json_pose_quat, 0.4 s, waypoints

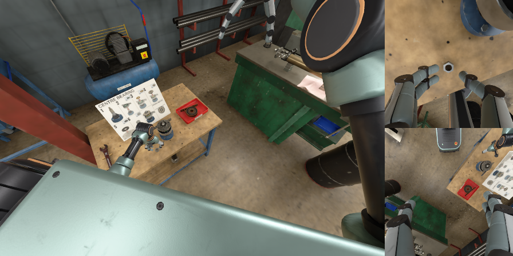R 622 -28 674, 0 0 -100, 0 100 0, 126, tips 0 -75 146, 12 74 147, -12 74 147. L 411 348 51, 0 -1 -100, 36 -93 1, 37, tips 0 28 145, 12 -27 147, -12 -26 147. Base. Camera 122 19 857, 53 13 -84, 24 -97 0
{"right": {"position": [0.622, -0.028, 0.674], "rotation": [0.001, 0.000, -1.000, 0.001], "gripper": 0.126, "thumb": [0.000, -0.075, 0.146], "index": [0.012, 0.074, 0.147], "middle": [-0.012, 0.074, 0.147]}, "left": {"position": [0.411, 0.348, 0.051], "rotation": [0.003, 0.984, 0.181, 0.001], "gripper": 0.037, "thumb": [0.000, 0.028, 0.145], "index": [0.012, -0.027, 0.147], "middle": [-0.012, -0.026, 0.147]}, "base": [0.000, 0.000, 0.000]}

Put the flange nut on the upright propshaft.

{"left": {"position": [0.411, 0.348, 0.017], "rotation": [0.000, 0.980, 0.199, -0.001], "gripper": 0.038, "middle": [-0.012, -0.027, 0.147]}}
